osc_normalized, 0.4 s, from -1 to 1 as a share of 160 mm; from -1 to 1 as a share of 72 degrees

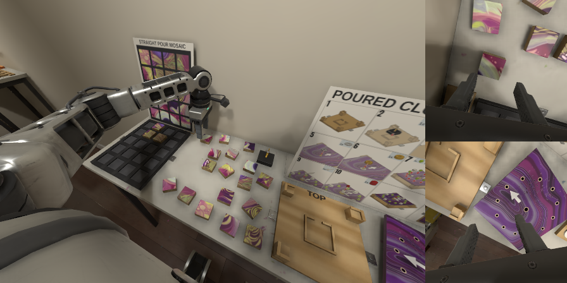R 297 -324 132, 0 0 -100, 69 -72 0, 58. L 505 262 62, -1 0 -100, -99 -11 1, 58. Base. Head 25 44. Camera 115 35 433, 65 30 -69, 42 -91 0

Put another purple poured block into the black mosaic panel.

[0.000, 0.000, 0.000, 0.000, 0.000, 0.000, -0.05, 0.064, -0.053, -0.015, 0.001, -0.002, -0.055, -0.05, 0.000, 0.000, 0.000, 0.000, 0.000]
